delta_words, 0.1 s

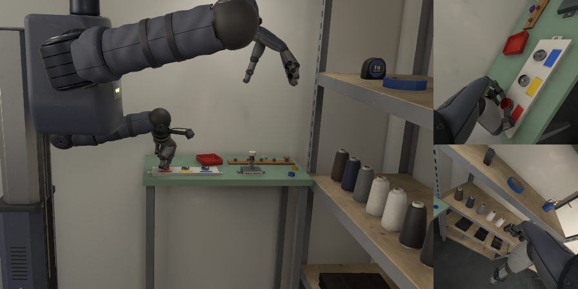R 141 132 1212, 0 100 0, 100 0 6, 96, tips 15 -12 123, 21 106 124, 4 106 125, -13 107 122, -28 104 102. L -161 496 1583, -16 99 4, -24 0 -97, 10, tips 17 -28 106, 18 -63 108, 6 -43 69, -10 -41 61, -22 -40 55. Base. Camera 511, 1 25 97, 100 -4 0

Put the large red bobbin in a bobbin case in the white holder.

R right 0 L down 1 close 1i500500500m500500501r500500500l500501500 B500500500
